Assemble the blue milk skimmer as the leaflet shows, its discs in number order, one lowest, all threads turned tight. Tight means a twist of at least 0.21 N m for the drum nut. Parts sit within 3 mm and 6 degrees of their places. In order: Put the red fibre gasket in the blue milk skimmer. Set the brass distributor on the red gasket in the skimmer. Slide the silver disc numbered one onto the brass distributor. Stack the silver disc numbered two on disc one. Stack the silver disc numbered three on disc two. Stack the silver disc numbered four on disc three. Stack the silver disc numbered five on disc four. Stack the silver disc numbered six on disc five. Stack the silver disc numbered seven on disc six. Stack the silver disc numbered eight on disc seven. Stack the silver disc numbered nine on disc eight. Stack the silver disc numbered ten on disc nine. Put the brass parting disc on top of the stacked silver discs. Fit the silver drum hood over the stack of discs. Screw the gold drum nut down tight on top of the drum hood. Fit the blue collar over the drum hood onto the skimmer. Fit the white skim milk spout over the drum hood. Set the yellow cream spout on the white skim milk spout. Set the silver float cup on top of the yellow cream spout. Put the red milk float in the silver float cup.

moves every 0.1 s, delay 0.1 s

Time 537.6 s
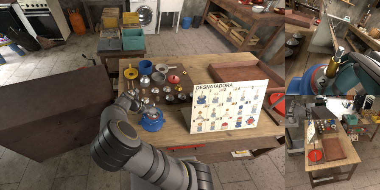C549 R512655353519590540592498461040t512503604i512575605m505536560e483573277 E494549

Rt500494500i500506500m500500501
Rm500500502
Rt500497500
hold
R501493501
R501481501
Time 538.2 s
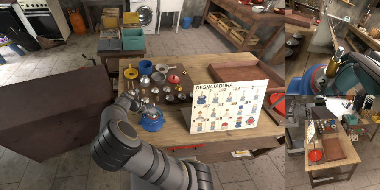C549 R512655353519590540592498461050t512497604i512581605m505536562e483572277 E494549

R501465501
R501453501
R502446502500499500500
R504444505500498500500
R509456517500494500500
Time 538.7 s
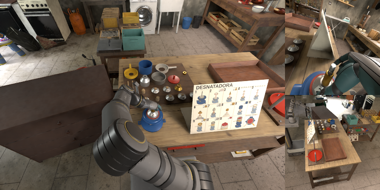C549 R512642353518590540592498461050t512497604i512581605m505536562e487566273 E494549

R517477534500488500500
R525501549500483499500
R528517557500479499500
R530526560500477499500
R530529560500477500500
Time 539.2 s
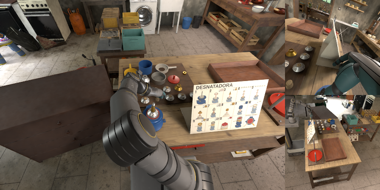C549 R518634366512590542597498477050t512497604i512581605m505536562e491564278 E494549

R531530560500477500500
R531530561501477501500
R531531561501477501500
R531531561501477501500
R530531560501477501500
